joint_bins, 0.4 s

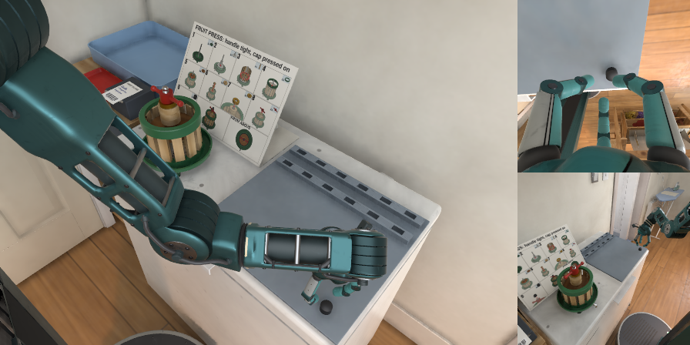R joints 43 25 68 39 -105 78, 429 -229 76, -1 1 -100, -40 -92 -1, 37, tips 0 -26 151, 21 12 151, -26 15 152. Torso joints 839. Base. Camera 88 -459 789, 42 57 -71, 81 -59 1

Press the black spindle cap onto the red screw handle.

134 134 104 126 139 111 69 128 129 128 127 128 128 130 127 128 128 128 128 128
